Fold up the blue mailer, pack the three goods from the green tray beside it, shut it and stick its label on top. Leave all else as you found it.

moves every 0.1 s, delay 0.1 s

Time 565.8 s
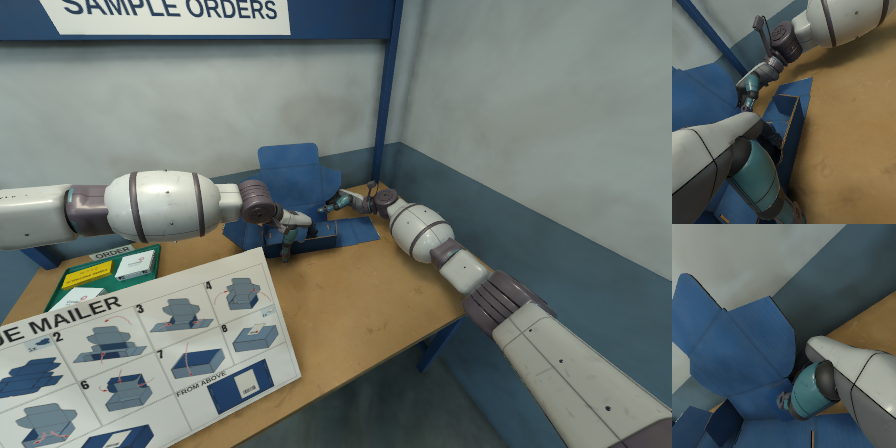C539 R487625426409531472475511596000t520553652i529576652m505571654e584601310 L469634382495600495438493422100t521503654i530382655m506383654e365545302 E503540

L495506502498510501500t500499500m500497501
L496506503498510501500
L497506502m500496501
hold
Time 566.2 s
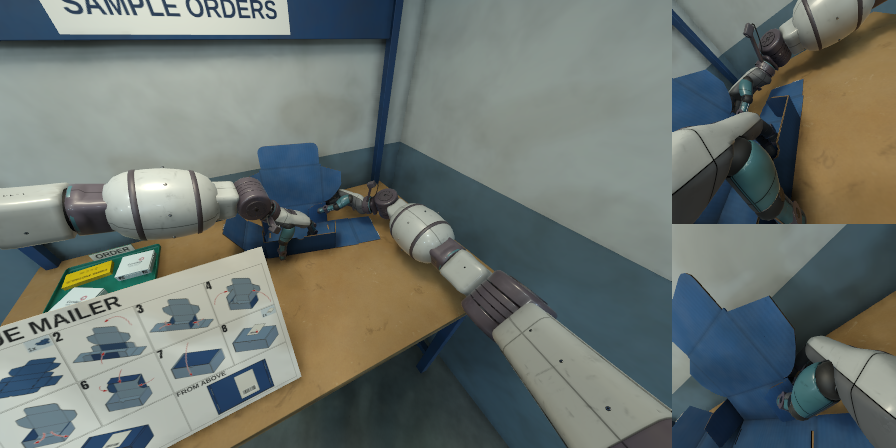C539 R487625426409531472475511596000t520553652i529576652m505571654e584601310 L468634383494600496428493431099t522502654i530382655m506384654e365545302 E503540

Lt500499499m500495501
L499506500498501501500m500494501
hold
Lt499501500m500494502
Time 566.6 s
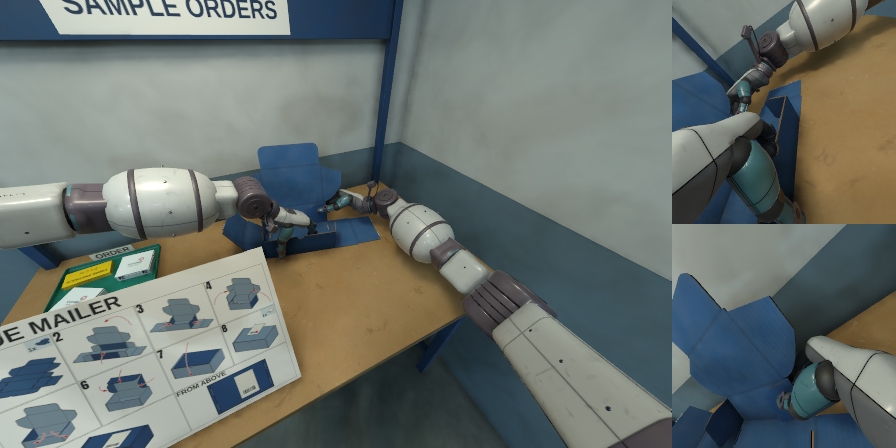C539 R487625426409531472475511596000t520553652i529576652m505571654e584601310 L467634383494600496427493432098t522501653i530382655m506384654e365545302 E503540

Rt498516493i500488495m501491495 Lm500493501
R500499500498502499500t499505498i500496499m500497499 Lm500493501
R501498498495504499500t500499500i500501500m500501500 Lm500492501
R502497498494503499500 Lm499492501
R502498498493501499500t500499500i500501500 Lm499491501
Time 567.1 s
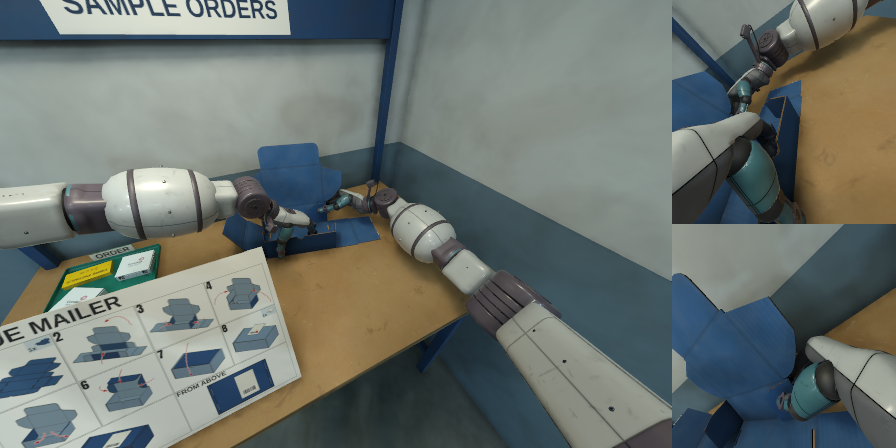C539 R487625425408531474478515596004t520551652i529577653m505574655e587600309 L467634383494600496427493432099t521502653i530382655m506384655e364545302 E503540

R501497499493500498500i500501500m500499499
R501497498493500498500t501497500i500503500m500500499
R501497498494500498500t501490500i500509500m501504498 Lm499491500
R502497498494500499500t502480500i501514501m501507498
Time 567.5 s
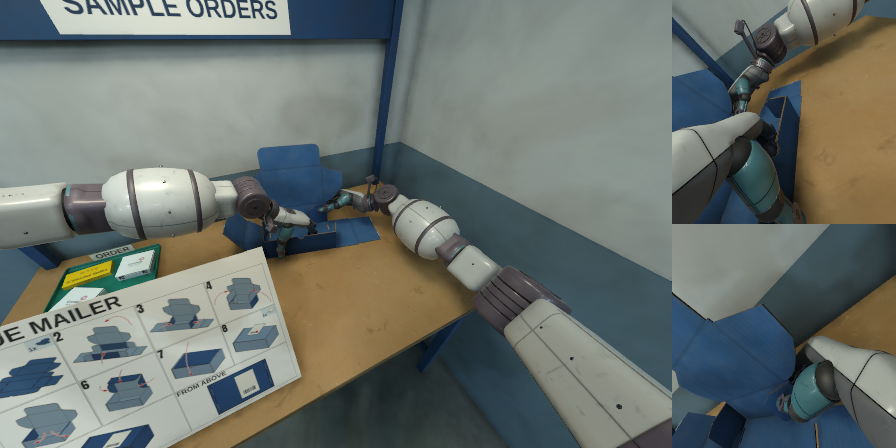C539 R488623424409530472479525595010t520549652i529580653m505579656e589597310 L467634383494600496427493432100t521502653i530382655m506383655e364545302 E503540

R502497499494500499500t502475500i501515502m501510498 Lm499490500
R503499499494500499500t501479500i501514501m501512498 Lt499500501
R503499499495500498500t500487501i500513501m501514499
R503498499495500498500t500492501i500512501m501514499 Lm499491500
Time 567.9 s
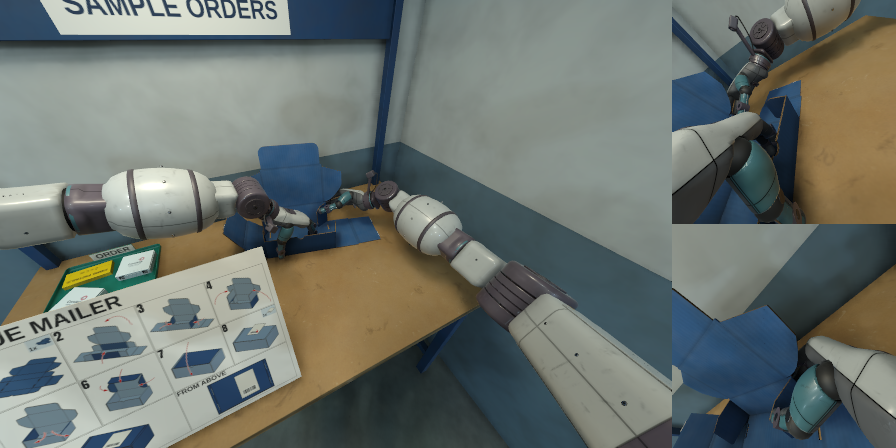C539 R489622423409529470480533592052t522523652i530598654m506594653e591594311 L467634383494600496427493432101t521503653i530382655m506382655e364545302 E503540

R502497500495500499500t500493501i500512500m501514499
R501497500495500499500t500491500i500511500m501513499 Lt500498500i500503500m500499500
R501498499495500499500t500490500i500512500m500511500 Lt501492501i500506501m500503500
R501497499494500499500t500489500i500512500m499505502 Lt501487501i500509501m500505500
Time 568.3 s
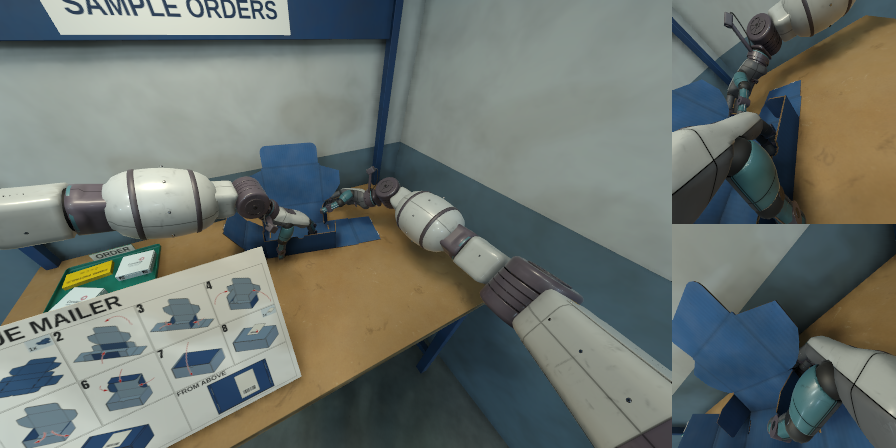C539 R489620423410529468480539590079t521513653i530614655m507611653e592592312 L467634383494600496427493432100t521502654i530383655m506381654e365545302 E503540

R502497499494499499500t500489500i500511499m499503502
R501497499495499498500t500488500i500511498m499504501 Lt500495500i500503500m500503500
R501497499496500498500t500488500i500516495m500507500 Lt499501499i500501500m500501500
R501498498t500489500i500518493m500510500 Lt499505499i500499500m500499500
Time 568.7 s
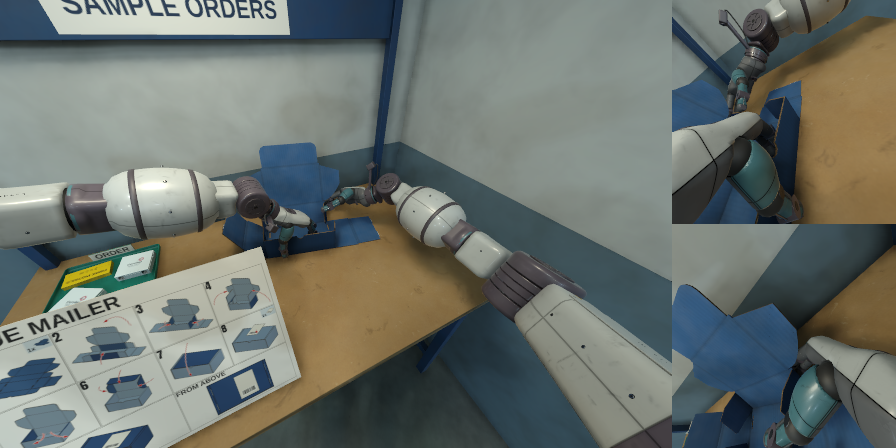C539 R490619422410528465481547586104t521499653i530630653m506618654e592589313 L468634383495600496427493432086t522492655i530386655m506385654e364545302 E503540

R501499498t500490499i500515492m500511500 Lt499506499i500498500
R501499497501500500500t500490497i500518489m500511499 Lt500505500
R501499497t500488495i500517486m500511496 Lt500504500i500498500m500499501
R501500497502500501500t500488494i500515485m500511494
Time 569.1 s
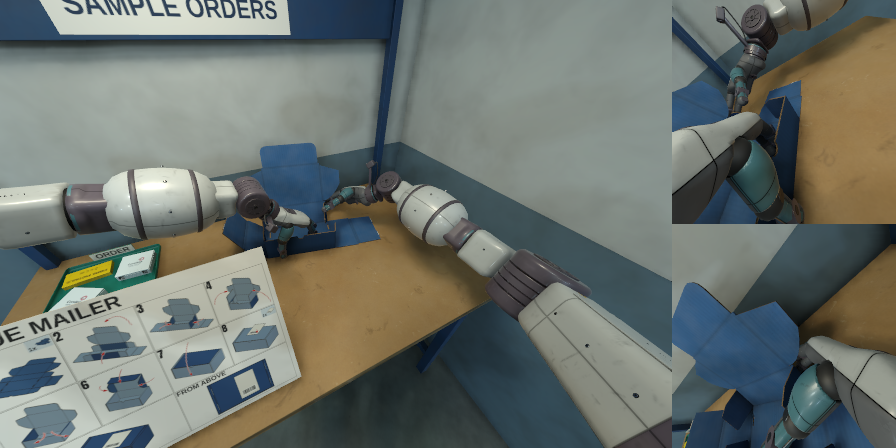C539 R490618420410528465481547586119t521486652i530652642m506631654e594589313 L468634383495600496427493432094t521498654i530385655m506383654e365545302 E503540

R501501497t500488493i500506490m500511493 Lt500502500i500498500
R500501497502500501500t504489493i500503493m500511493
R501500497t502489493i500500498m500511492e506499498
R501500497502500500500t498489492i500499500m500510492
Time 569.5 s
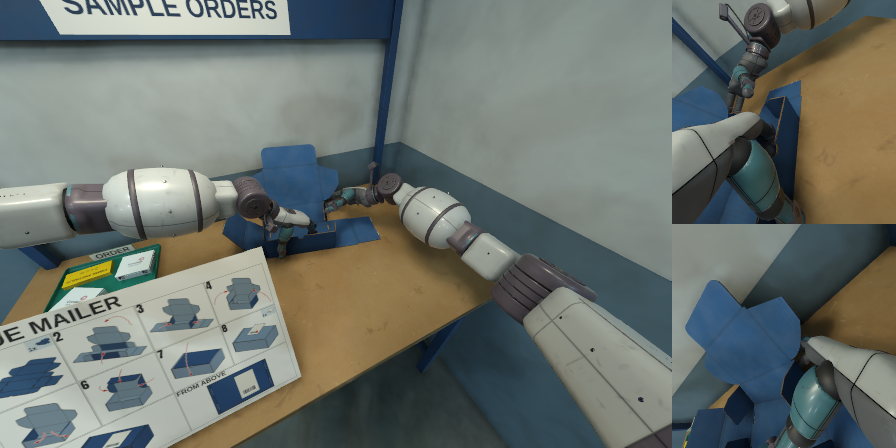C539 R490618419410528466481545587119t524471644i530661629m506645645e596590311 L467634383494600496427493432097t522501654i530384655m506383654e364545302 E503540

R501500497t497493494m500507494
R501501496502499500500 Li500499500
R501501497
R501500497502500501500
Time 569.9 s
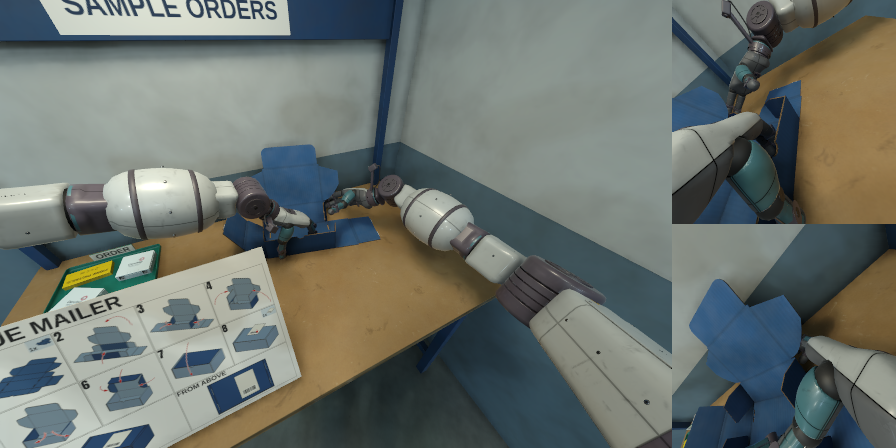C539 R491618417410529466480542588119t521462637i530660630m506653638e598591310 L467634383494600496427493432097t522501654i530383655m506383654e365545302 E503540

R500501497
R501501496502500501500
R501500496i500499501
R501501496502500500500
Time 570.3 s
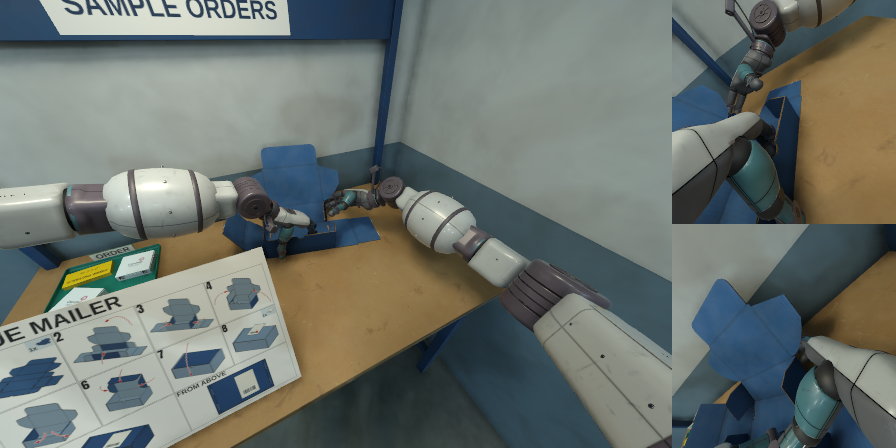C539 R491618416410529467480540590119t521463637i530660630m506654638e600592308 L467634383494600496427493432098t522501654i530383655m506383654e365545302 E503540

R500500497502500500500
R500501497502500501500
R500500497i501500501
R501501497501500500500
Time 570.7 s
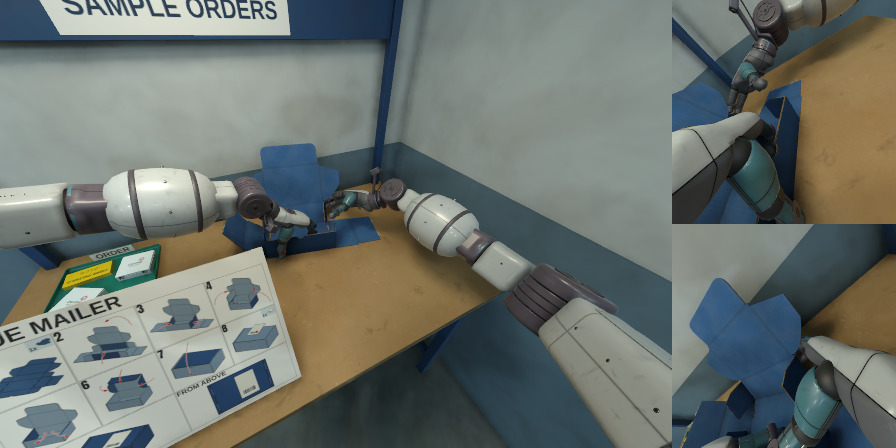C539 R492618414410529468480537591119t521463637i529660630m506654638e602594307 L467634383494600496427493432098t522501654i530383655m506383654e365545302 E503540

R501501497501500500500
R500501497502499500500
R500501497i501499500
R500501497502500501500
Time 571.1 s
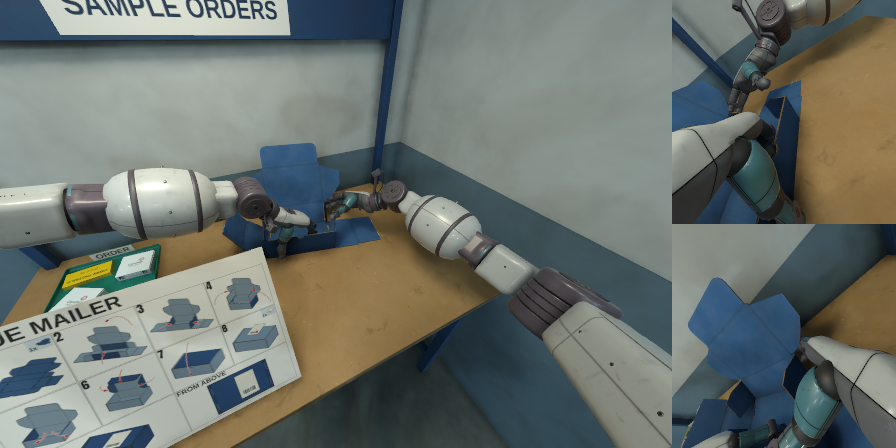C539 R492618413410529468480536591119t521463637i530660631m506654638e603594306 L467634383494600496427493432097t522501654i530383655m506383654e364545302 E503540

R499501497
R499501496
R499501496501499500500
R499502496502499500500
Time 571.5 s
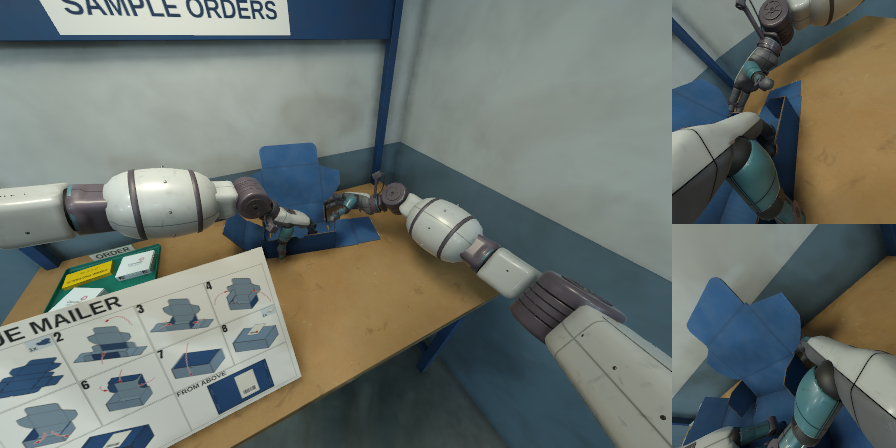C539 R492618411409529469480534592119t521463637i530660630m506654638e605595304 L467634383494600496427493432097t522501654i530383655m506383654e364545302 E503540

R498501497502500500500
R498501497i500499501
R498501496501500500500
R498502495502499501500
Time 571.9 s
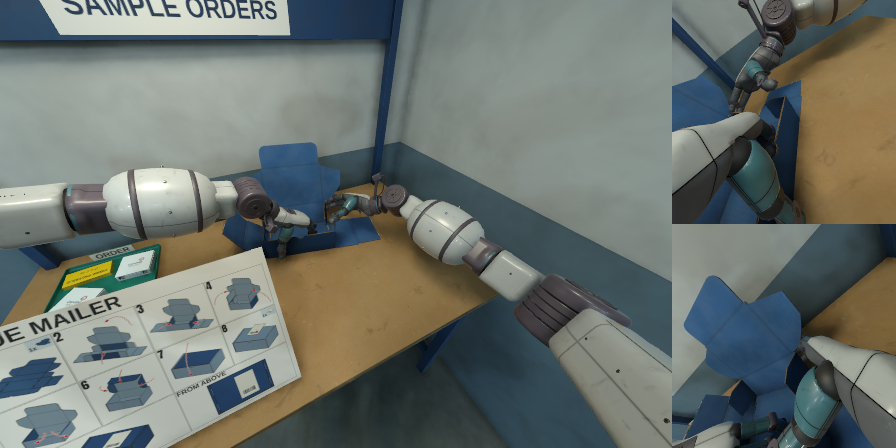C539 R492619410409530470480533592119t521463637i530660630m506654638e606596303 L467634383494600496427493432097t522501654i530383655m506383654e364545302 E503540

R498502496
R498502496i501498501m500498501
R498501496501500500500
R497502495502500500500
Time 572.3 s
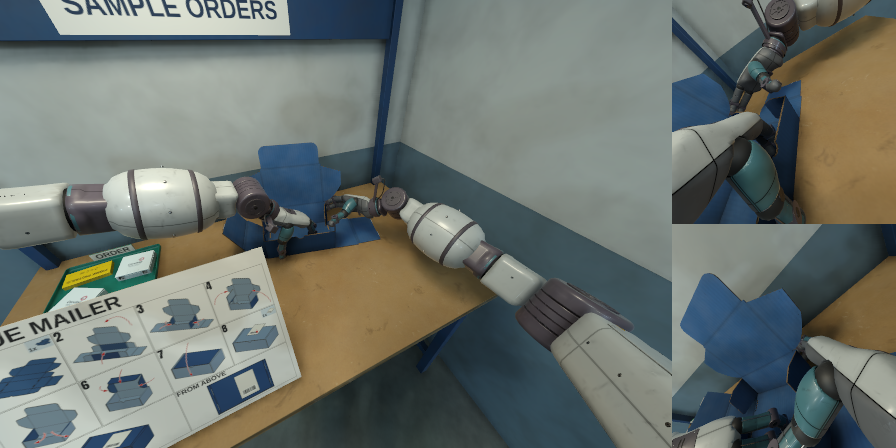C539 R491619408409529470480531593119t521463637i530659631m506655638e607597302 L467634383494600496427493432097t522501654i530383655m506383654e364545302 E503540

R497502496502499500500i501500500m500497501
R497502496
R497502495501499500500m500496501
R497502495i501500500m500496502
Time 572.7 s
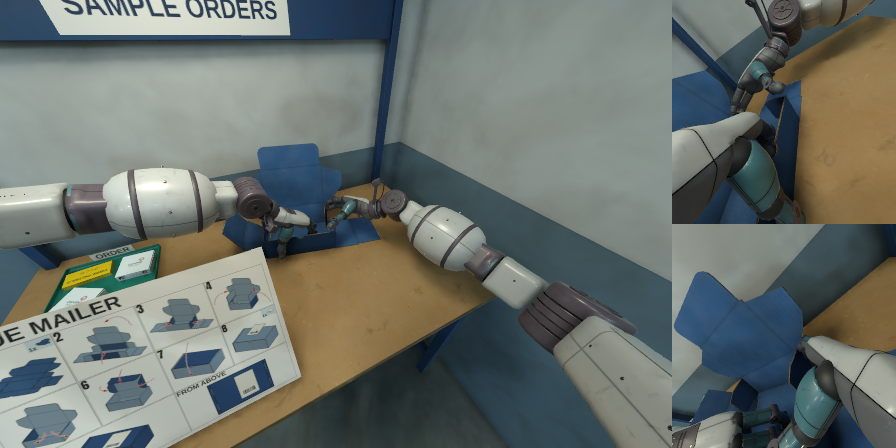C539 R490620406409530471480529594119t521463637i530659631m506655637e607598301 L467634383494600496427493432097t522501654i530383655m506384654e364545302 E503540

R498502497501499501500m499495502e502500499
Re501499500
R498501499500499500500i501500501m499494503
Rm500494503
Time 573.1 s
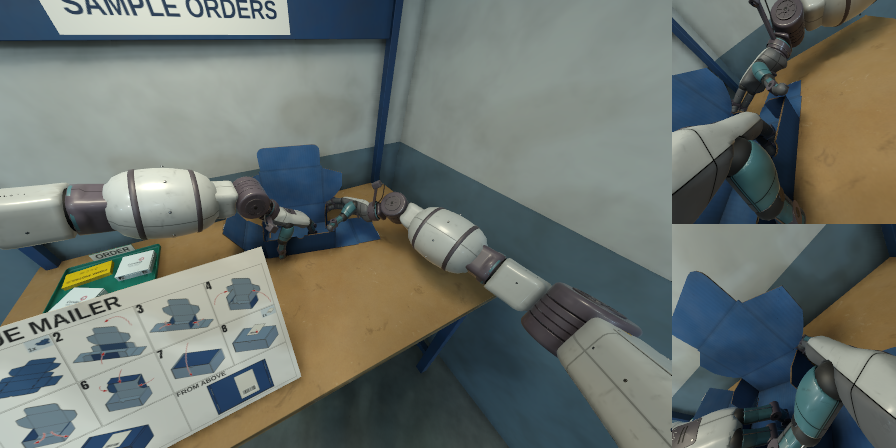C539 R490620405409530472480527594119t521463637i530659630m506655637e608598300 L467634383494600496427493432097t522501654i530383655m506384654e364545302 E503540

Ri501500500m500493503
Ri501500500
Rt500500501i501498502m500496501
R498501499500499500500t500504504i500494506m500498501
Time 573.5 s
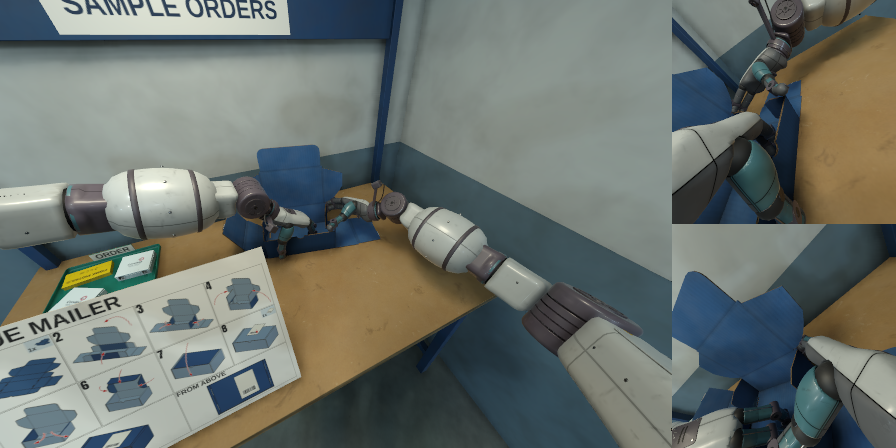C539 R490620405409530472480527594119t521463637i530660631m506655637e608598300 L467634383494600496427493432097t522501654i530383655m506384654e364545302 E503540

R497501499501499500500i500491509m500499501
R496501499502499500500i500499500m500499500
R496501498t500503500i500497500m500497501
R495501498502499501500t501511504i501493502m500494501
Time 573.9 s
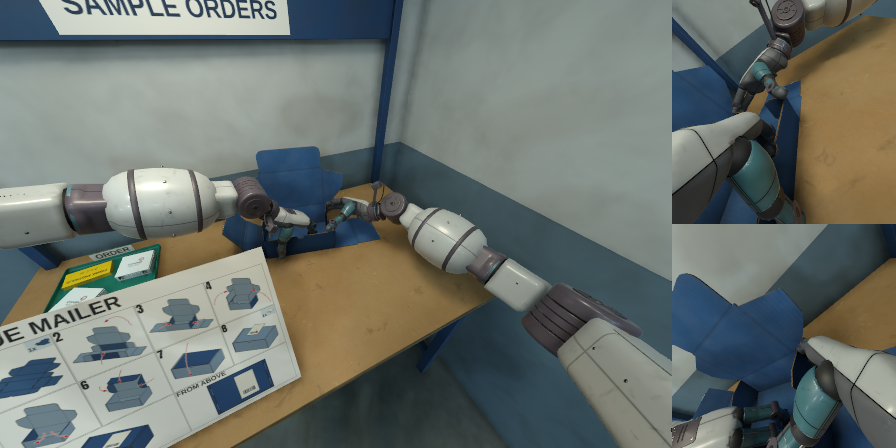C539 R489620405409530472480526595119t521466640i529656634m506654637e608599300 L467634383494600496427493432097t522501654i530383655m506384654e364545302 E503540

R496501499502499501500t501520509i500486507m500491503
R497502499503499501500t501520509i501486507m500490503
R497502498504499500500t500515506i501489505m500492503
R497504497505498500500t500509504i501492504m500494503
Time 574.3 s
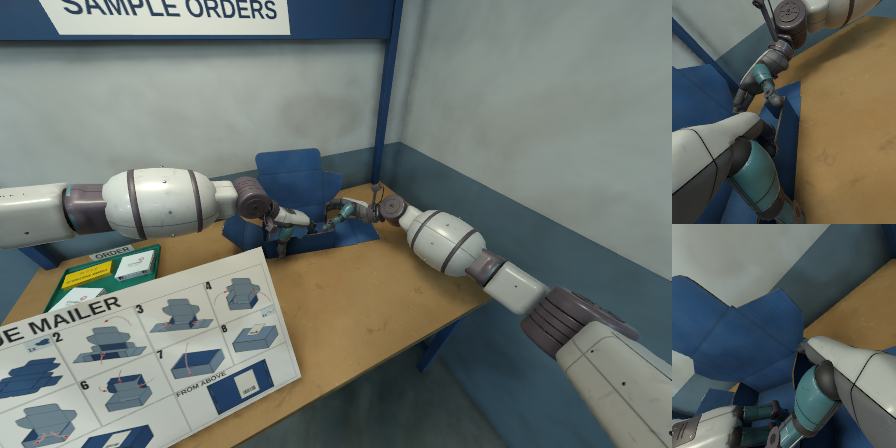C540 R489621405408530474480523595119t522486649i528645639m506648639e608601299 L467634383494600496427493432097t522501654i530383655m506384654e364545301 E503540

R498503497505498501500t500506502
Rt499505502i501495503m500495502
R497502498502499500500t497506502i501494504m500494503
Rt496505500i501494504m500493504
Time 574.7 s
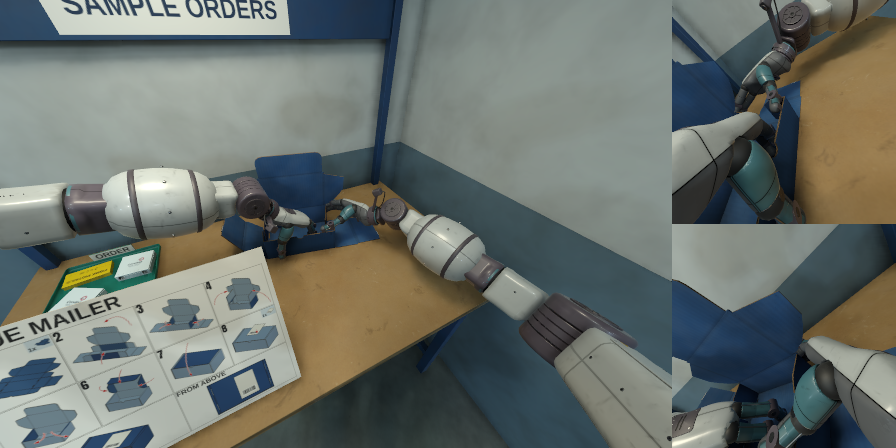C539 R489621405408530474479518596119t526491651i528642641m506646640e608603298 L467634383494600496427493432097t522501654i529383655m505385654e364545302 E503540

R496502499t496500499i501496504m500494505
Rt495495497i501500502m500495504 Lt500501500
Rt494492497i502501502m500497504 Li500498499m500496500
Rt495492497i502501501m500497503
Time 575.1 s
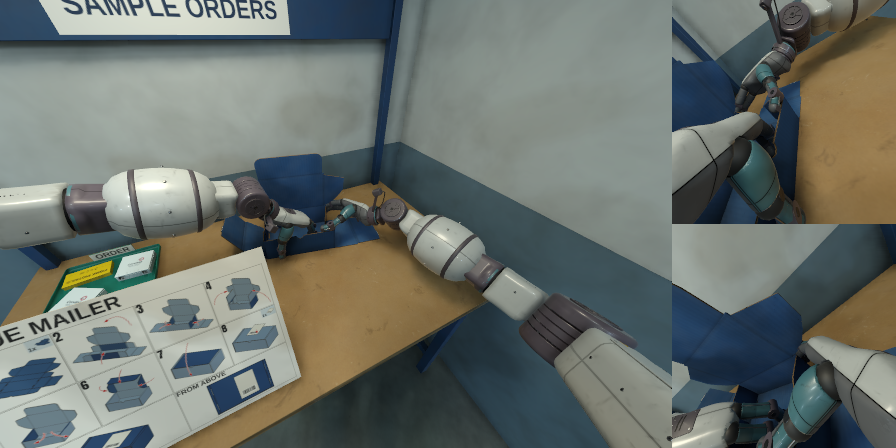C539 R489621405408530475480518596119t527489650i528642643m506644644e608603298 L467634383494600496427493432097t522501654i529384655m505385654e364545302 E503540

Rt495492497i502500501 Lt499501499m501495500
Rt495493498 Li501498500m501495501
Rt495493498i502500501 Lm501494501
Rt496494498 Lt498500500
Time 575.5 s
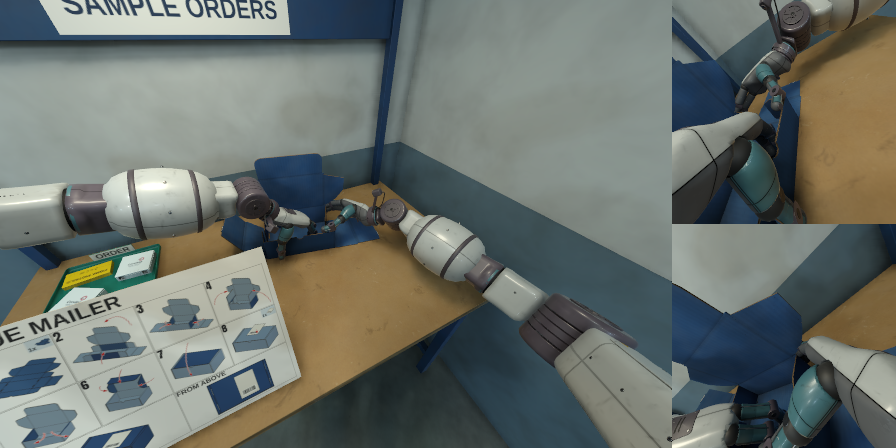C539 R489621405408530475480518596119t526483648i528645643m506644646e608603298 L467634383494600496427493432099t523503653i530382654m506384654e364545302 E503540

Rt496494498i502500501 Lm501493501
hold
Rt496495498m500498501 Lt498499500m501492501
Rt496496498 Lt498498500
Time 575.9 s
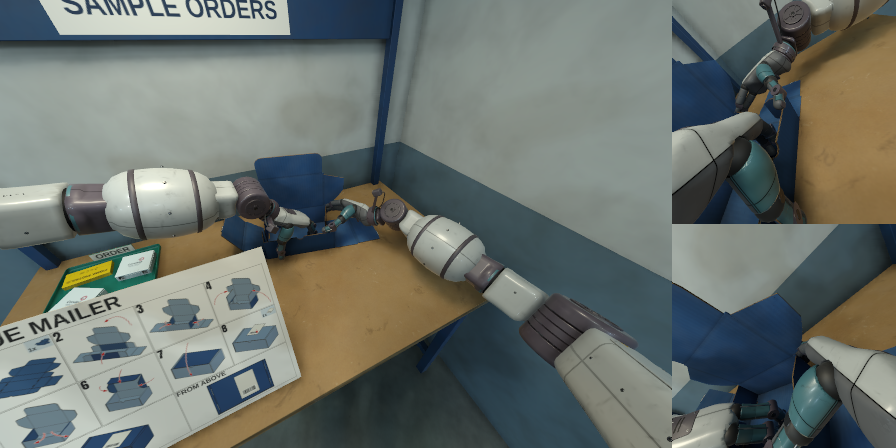C539 R489622405408530475480518596119t525479647i528647642m506644646e608603298 L467634383494600496428493431101t522503653i530381654m506384654e364545302 E503540

R496500498500498499500 Lt498498500i500501500m500491501
R495498498497497498500
R494496498495497498500i502499501 Lt498499500m500491501
R494495498495497498500 Lm500491501
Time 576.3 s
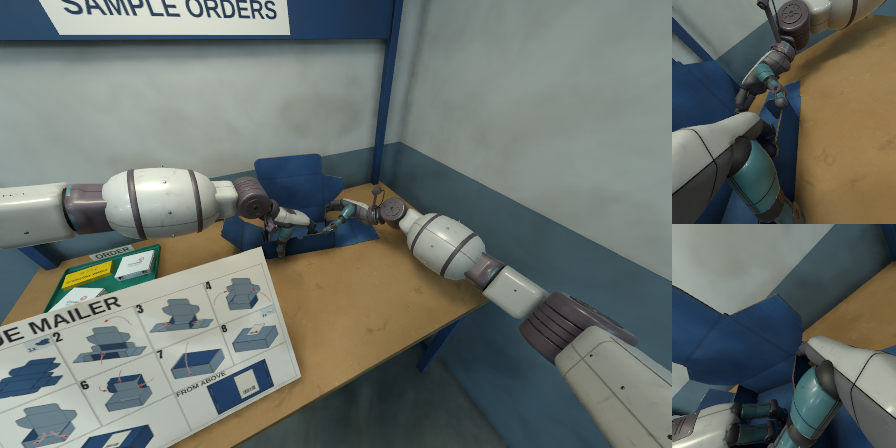C539 R489621405408530473479523595119t522476646i528647642m507646646e608601299 L467634383494600496427493432099t521502653i530382654m506383654e364545302 E503540

R495497498497497498500t500496498i502498501m499500499
Rt496491496i502501499m499502496 Lm500491501
R496499498t497492496m498502496 Lt500500501
Rt499495497i503500499m498501497
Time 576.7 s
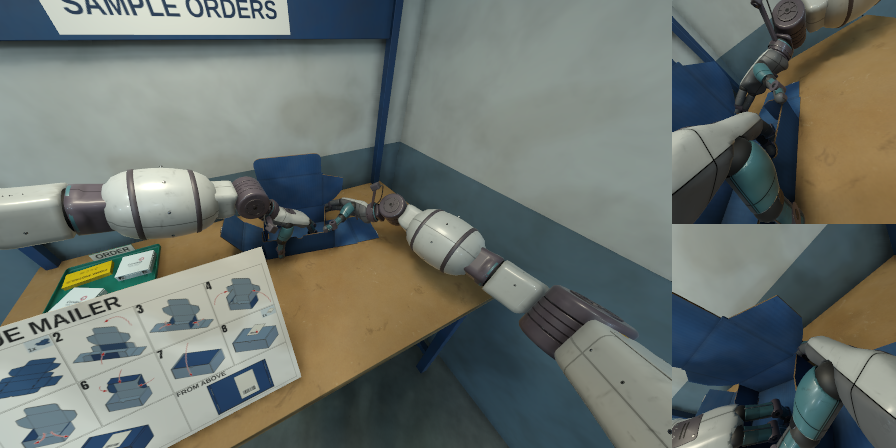C539 R489620404409529471479526594119t519469642i528650640m506650642e607599300 L467634383494600496427493432100t520502653i530382654m506382655e364545301 E503540

Rt502499499m498499499
Rt502496497i503500498m499501497
Ri503501498m499501497
Lt501499500
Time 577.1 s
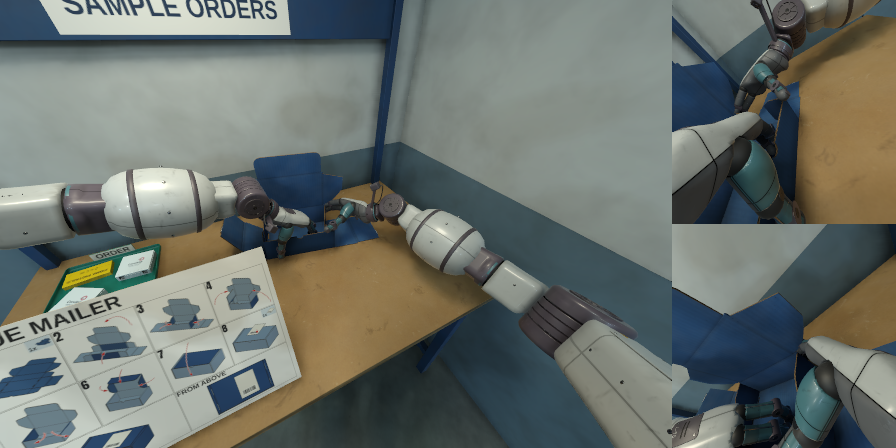C539 R488620404409529471478526594119t521464639i529652637m506653638e607599300 L467634383494600496427493432101t520503654i530382654m506381655e364545301 E503540

hold
Ri503499502 Lt501499499m500493500
Rm500498501
Rm500498502
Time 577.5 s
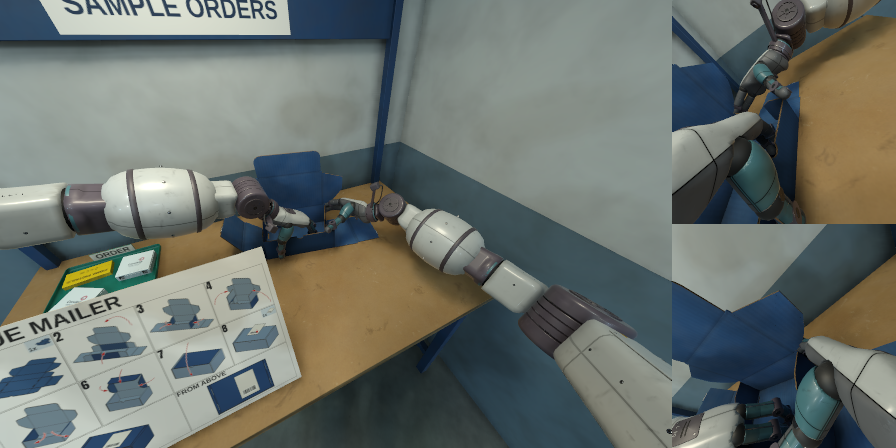C539 R488620404409529470478526594119t521463638i530653637m505653637e607599300 L467634383494600496427493432099t522501653i530382654m506382655e364545301 E503540

Ri502497502
Ri502497502m500498502 Lt500501500
Ri502497502m500498502
Ri502497502m500497502
R496499500501500499500i502497502 Lt499500500
R495499500501502499500
R494500500502503500500 Lm501492500
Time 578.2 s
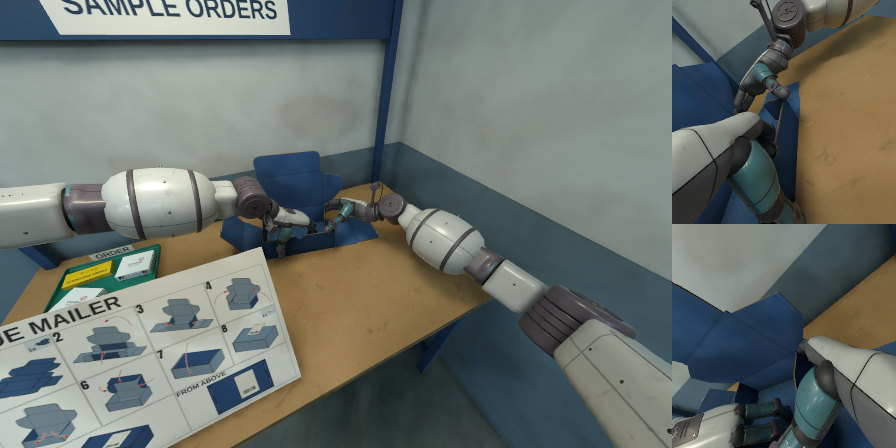C539 R488620404409530472479526594119t521464639i530651638m506652639e608599300 L467634383494600496427493432100t522502653i530382654m505382655e364545301 E503540

R495501499503502500500
R496502498504501500500i501498502
R497502498505500500500
R497503498506499501500 Lt500500501
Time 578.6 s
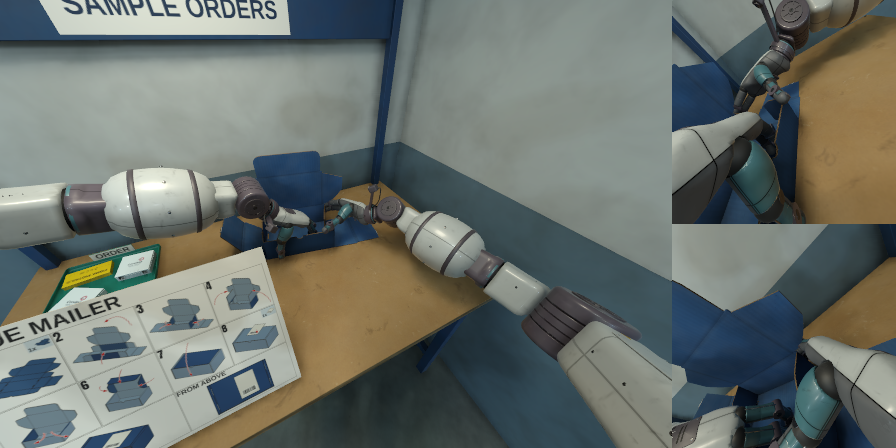C539 R487621404408530476483523596119t521464639i530652638m506651640e609600299 L467634383494600496427493432101t521502653i530382654m506381654e364545301 E503540

R497503499506499501500
R497503499m500501500
Lm501494500
hold
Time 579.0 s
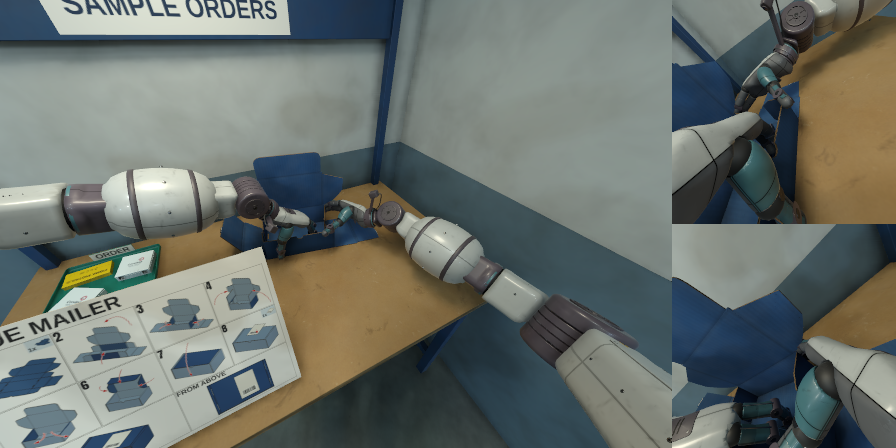C539 R487622404407530478483518597119t522464639i530652639m506651640e608603297 L467634383494600496427493432102t522503654i530382654m506380654e364545302 E503540

R497500499502499500500 Lt499498500
Lm500496501
hold
Rm500501499 L500506499m500497501
R497502499t498498496i502501498m500504496 L500495498
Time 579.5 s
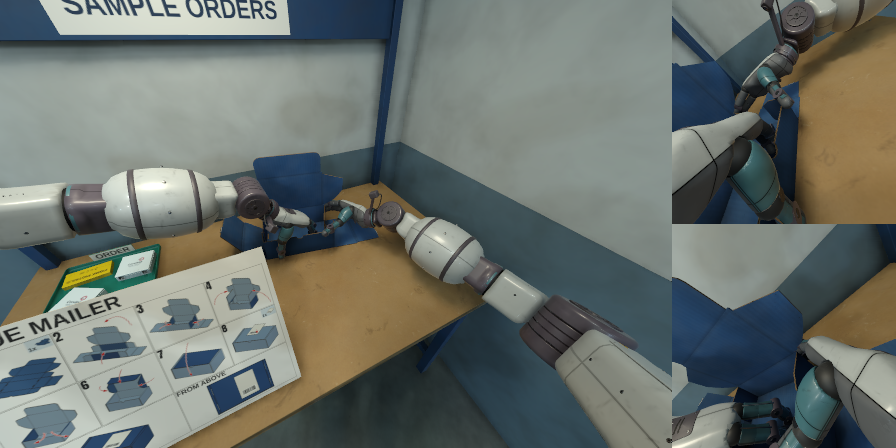C539 R487622404407529478483518597119t522464639i530652639m506652640e608603297 L467634383494600496427493432101t521502654i530382654m506380654e364545301 E503540

R497503499i502501497 L500479497m500497501e499486500
R498503499t498499496i501502497 L501465497m500500501e498480499
Rt497501497i500502498 L501458496m500504500e498480498
Ri499501499 L500459495499500500500e495483495
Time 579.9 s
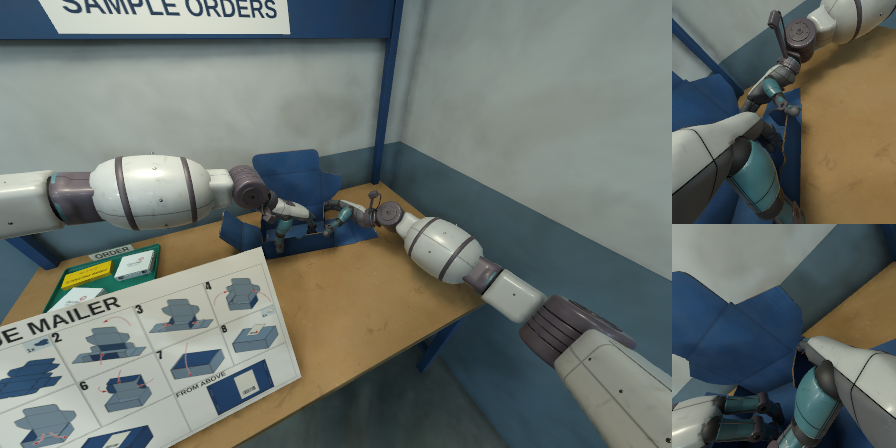C540 R487622404407530477482518597119t522459633i532654635m506655636e607603297 L467622382493600495427492432101t521502654i530382654m506378655e363539300 E503540

Ri499502498 L497459495t501500500m500503499e491484491
Rt500501500i499499500m500499500 L485463492502500498500e481490480
Rt500503503i499497502m500498501 L470466490506500495500e468494464
Rt500502502 L457473485509500493500e460499450
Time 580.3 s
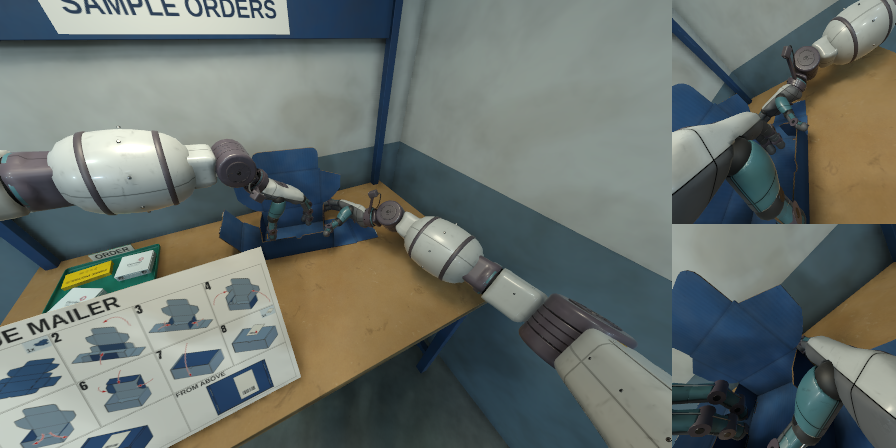C540 R486622404407530477482518597119t523461634i530656634m506654636e607603297 L462606378496600499427497432100t521502654i530382654m506381654e355534292 E503540

Ri499498502 L452476484510500492500e457503441
Rt497503502i499498502m500499501 L451478484510500492500e460504438
Rt499499499i500501500m500502499 L450483484510500492500e466508439
L450483487510500492500e471507439
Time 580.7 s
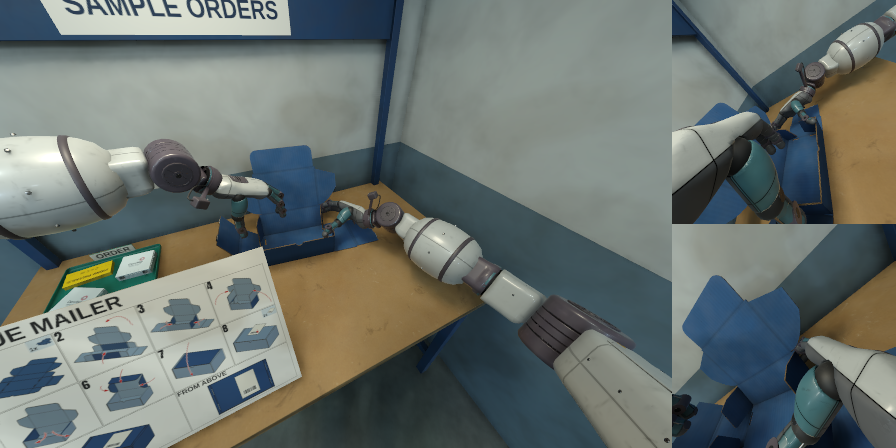C540 R486622404407530477482518597119t523463635i529654635m506653637e608603297 L443597372507599515428515433100t522502654i530382654m506381654e340536267 E503540

Rt498498498 L448490488508500492500e475508440
L446499492506500493500e482506449
R500503500t498499499 L445511495504500494500
Ri500499501 L447515499503500494500
